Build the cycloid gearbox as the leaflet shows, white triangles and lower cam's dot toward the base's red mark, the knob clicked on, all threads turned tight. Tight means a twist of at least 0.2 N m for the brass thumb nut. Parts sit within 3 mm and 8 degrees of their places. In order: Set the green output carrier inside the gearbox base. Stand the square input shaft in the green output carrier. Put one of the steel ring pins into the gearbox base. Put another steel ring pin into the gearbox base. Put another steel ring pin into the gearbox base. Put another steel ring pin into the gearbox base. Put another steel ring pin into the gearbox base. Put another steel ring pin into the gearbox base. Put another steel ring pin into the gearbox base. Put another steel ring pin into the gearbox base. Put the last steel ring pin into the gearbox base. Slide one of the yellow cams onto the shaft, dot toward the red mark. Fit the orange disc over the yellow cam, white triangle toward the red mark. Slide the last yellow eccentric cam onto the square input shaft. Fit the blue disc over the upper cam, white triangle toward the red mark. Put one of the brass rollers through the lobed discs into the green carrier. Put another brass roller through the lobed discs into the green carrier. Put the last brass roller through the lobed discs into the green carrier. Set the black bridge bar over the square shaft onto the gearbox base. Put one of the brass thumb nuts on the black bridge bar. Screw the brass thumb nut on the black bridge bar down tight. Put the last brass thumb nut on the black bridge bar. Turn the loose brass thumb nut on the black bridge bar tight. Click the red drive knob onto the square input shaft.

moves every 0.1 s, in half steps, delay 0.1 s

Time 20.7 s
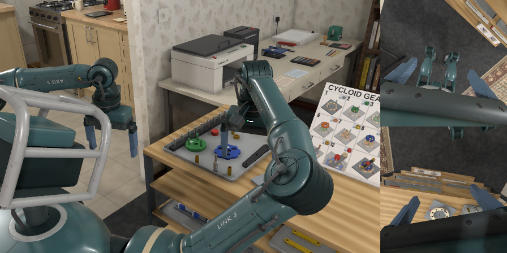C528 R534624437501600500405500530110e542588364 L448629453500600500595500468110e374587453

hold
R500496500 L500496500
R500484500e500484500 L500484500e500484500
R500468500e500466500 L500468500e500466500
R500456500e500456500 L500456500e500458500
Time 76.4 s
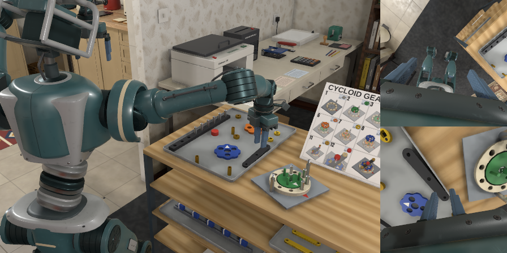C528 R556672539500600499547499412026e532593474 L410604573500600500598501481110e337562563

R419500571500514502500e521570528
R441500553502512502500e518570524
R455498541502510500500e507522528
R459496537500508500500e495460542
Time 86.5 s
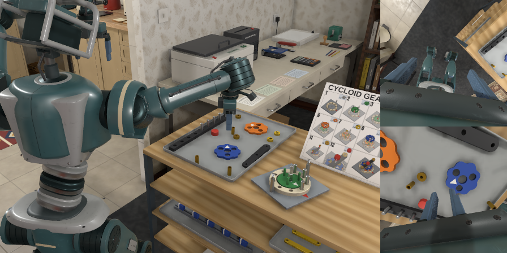C528 R533672570501600500490500401026e532591499 L410604573500600500598501481110e337562563

R416500585502504502500
R427504577502504500500
R445510559502504500500
R465518537
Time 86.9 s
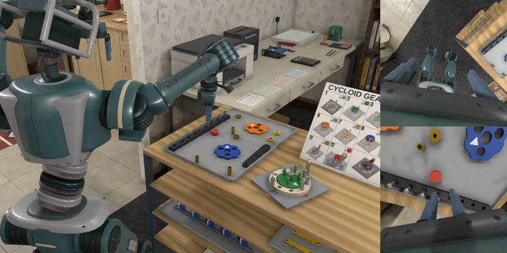C528 R512673590500600499486499401026e520585525 L410604573500600500598501481110e337562563

R486514518502502500500
R498506506
hold
hold
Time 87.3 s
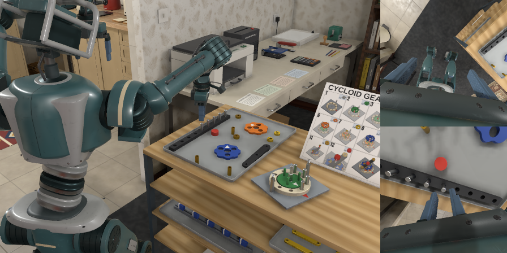C528 R509676593500600500485500401026e518586528 L410604573500600500598500481110e337562563

R502520500e506514502
R502540500
R500546500
R500540500
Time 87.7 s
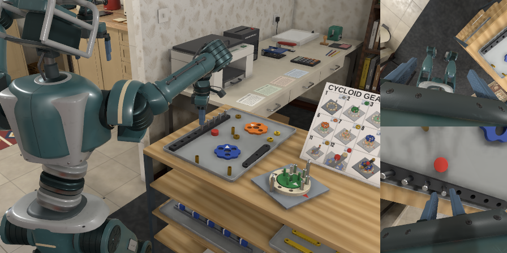C528 R509681594500600500485500401026e519588529 L410604573500600500598500481110e337562563

R500530498
R500520500500500500474
R500510500
hold
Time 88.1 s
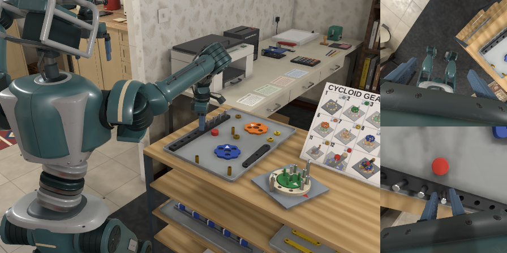C528 R509687594500600500485500401016e519592531 L410604573500600500598500481110e337562563

hold
hold
hold
R500496500
R500480500
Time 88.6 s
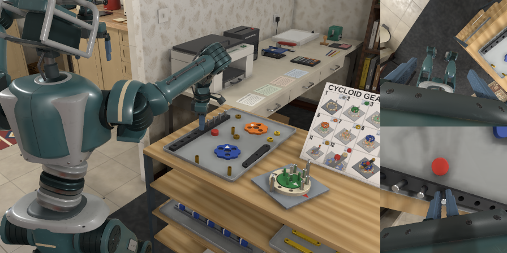C528 R509688593500600500485500401011e519592531 L410604573500600500598500481110e337562563

R502464498
R516458488500494500500
R536460473500488500500
R565470453500482500500
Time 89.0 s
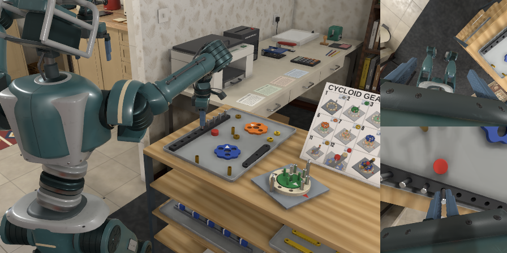C528 R512680592500600500488500401011e521588525 L410604573500600500598500481110e337562563

R585480440498476500500e545514423
R595488432498472500500
R599492430500472500500
R595494428500472500500
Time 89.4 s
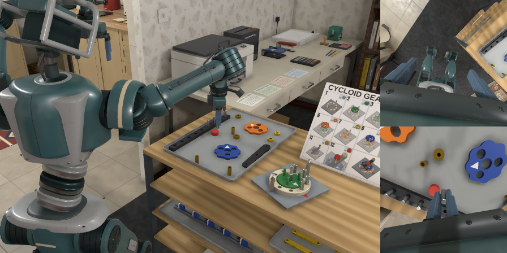C528 R528676580500600500504500400011e529590511 L410604573500600500598500481110e337562563

R593494424498472500500
R589494418498472500500
R584494413500472500500e520566408
R568494415500474500500e514594410
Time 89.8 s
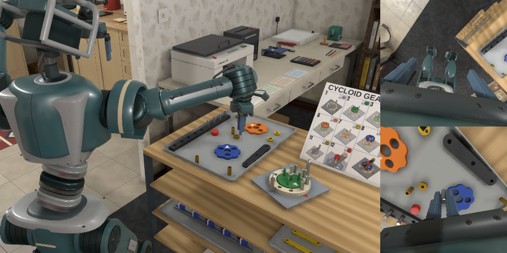C528 R552674560499600500528501404011e536603486 L410604573500600500598500481110e337562563

R555496423498476498500e505630426
R551496423498476498500e489652446
R554496405498474500500e477624452
R558496393498474500500e475580456
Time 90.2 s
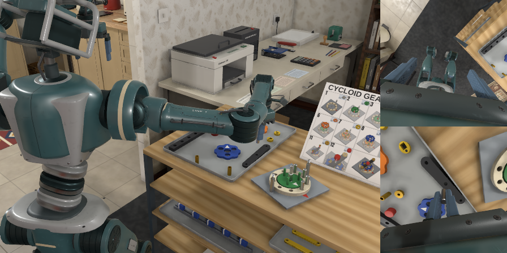C528 R565673542499600501546502411011e534633472 L410604573500600500598500481110e337562563

R558494391496474498500e479536454
R554492401496476498500e485510456
R543492419498480500500e491494464
R531498445500486500500
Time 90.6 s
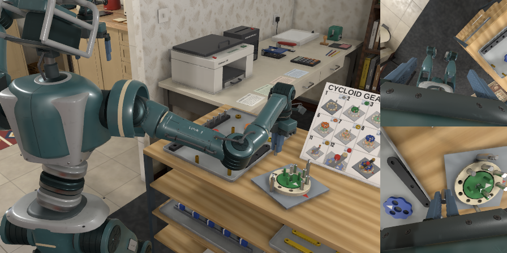C528 R576672520499600500562501422011e530638463 L410604573500600500598500481110e337562563

R518510472
R508520490498498498500
R502520498
R500514500
